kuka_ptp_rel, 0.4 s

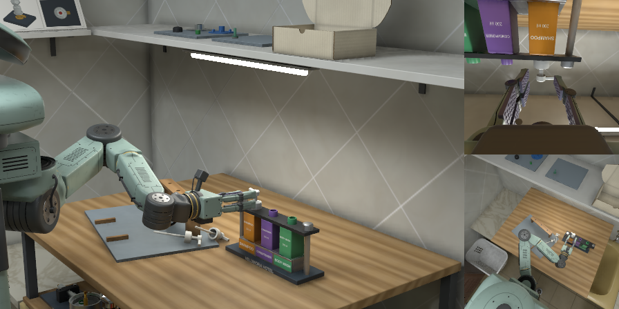R joints -41 101 98 144 -7 -102 73, 724 -140 164, 100 2 -6, -2 100 -3, 46. Torso joints 619. Base. Camera -289 -1495 704, 57 79 -24, 81 -59 0

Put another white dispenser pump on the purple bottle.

PTP_REL {A1 -3.59, A2 -10.67, A3 -18.25, A4 -1.60, A5 -17.84, A6 -0.05, A7 -7.17}
GRIP(47.2)
